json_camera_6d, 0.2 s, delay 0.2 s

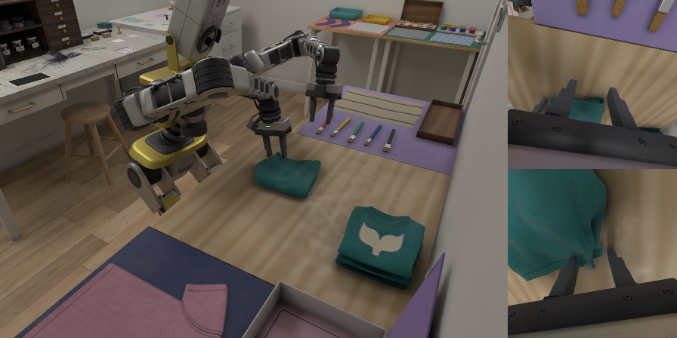R 75 -52 1217, 18 87 46, -84 -10 53, 45. L 225 -168 1252, -8 96 28, 85 21 -48, 48. Base. Camera 660, 1 -83 -56
{"right": {"position": [0.075, -0.052, 1.217], "rotation": [-0.506, 0.478, -0.718, -0.844, -0.105, 0.526], "gripper": 0.045}, "left": {"position": [0.225, -0.168, 1.252], "rotation": [0.522, -0.199, 0.829, 0.849, 0.214, -0.483], "gripper": 0.048}, "base": [0.000, 0.000, 0.000]}

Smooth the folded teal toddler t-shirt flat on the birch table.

{"right": {"position": [0.062, -0.067, 1.204], "rotation": [-0.506, 0.478, -0.718, -0.844, -0.106, 0.525], "gripper": 0.045}, "left": {"position": [0.225, -0.168, 1.252], "rotation": [0.522, -0.199, 0.829, 0.849, 0.214, -0.483], "gripper": 0.048}, "base": [0.000, 0.000, 0.000]}
